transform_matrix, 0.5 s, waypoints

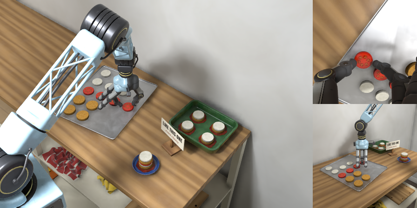R 715 303 898, -1 1 -100, -84 54 1, 41, tips 0 -34 176, 30 125 157, 0 31 178, -30 123 158. Base. Camera -40 -786 2195, 46 54 -70, 76 -64 1
matrix: -0.542 -0.840 -0.011 0.715 -0.840 0.542 0.008 0.303 0.000 0.014 -1.000 0.898; gripper: 0.041; thumb: 0.000 -0.034 0.176; index: 0.030 0.125 0.157; middle: 0.000 0.031 0.178; ring: -0.030 0.123 0.158
base: 0.000 0.000 0.000

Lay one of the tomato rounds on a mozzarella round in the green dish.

matrix: -0.542 -0.840 -0.008 0.715 -0.840 0.542 0.010 0.302 -0.004 0.012 -1.000 0.893; gripper: 0.014; thumb: 0.000 -0.025 0.176; middle: 0.000 0.023 0.178; ring: -0.030 0.125 0.157
